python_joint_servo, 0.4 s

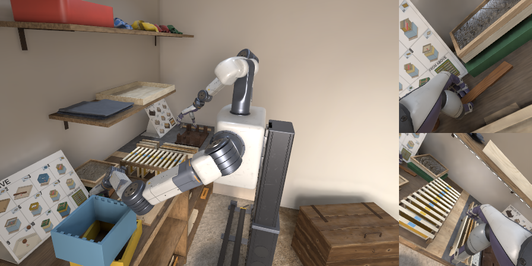R joints 1 140 -38 122 -27 7 154, 412 -470 318, 0 0 -100, 100 0 0, 96, tips 15 -12 123, 21 106 124, 4 106 125, -13 107 122, -28 104 102. L joints 55 11 -72 57 25 -56 58, 690 59 27, 0 0 -100, -100 -3 0, 20, tips 16 -28 124, 21 -64 126, 4 -62 125, -13 -59 122, -28 -60 109. Torso joints 783. Base. Camera -25 930 835, 23 -90 -36, -96 -26 5
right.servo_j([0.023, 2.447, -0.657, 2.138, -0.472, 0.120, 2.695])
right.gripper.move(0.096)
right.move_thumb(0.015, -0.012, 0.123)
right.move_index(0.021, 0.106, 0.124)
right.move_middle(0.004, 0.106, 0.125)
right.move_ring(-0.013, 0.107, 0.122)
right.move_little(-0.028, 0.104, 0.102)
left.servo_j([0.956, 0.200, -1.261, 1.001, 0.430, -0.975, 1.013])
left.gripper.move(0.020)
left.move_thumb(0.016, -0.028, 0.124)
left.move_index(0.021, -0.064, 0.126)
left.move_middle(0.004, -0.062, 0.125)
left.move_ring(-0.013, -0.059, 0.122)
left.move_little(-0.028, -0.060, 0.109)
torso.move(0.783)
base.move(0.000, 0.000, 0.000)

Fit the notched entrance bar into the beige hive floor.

left.servo_j([0.960, 0.206, -1.258, 1.017, 0.433, -0.988, 1.012])
left.gripper.move(0.005)
left.move_thumb(0.016, -0.040, 0.122)
left.move_index(0.021, -0.056, 0.124)
left.move_middle(0.004, -0.058, 0.124)
left.move_ring(-0.012, -0.058, 0.122)
left.move_little(-0.028, -0.058, 0.109)
